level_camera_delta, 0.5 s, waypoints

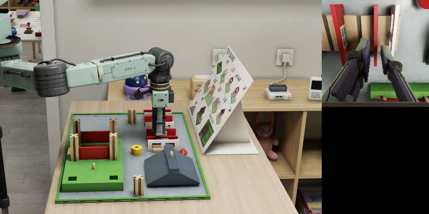R 7 741 1654, 0 100 0, 8 0 -100, 17. Base. Camera 815, 1 37 93, 100 -2 0

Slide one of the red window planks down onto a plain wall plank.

R500531500500500500500 B500500500
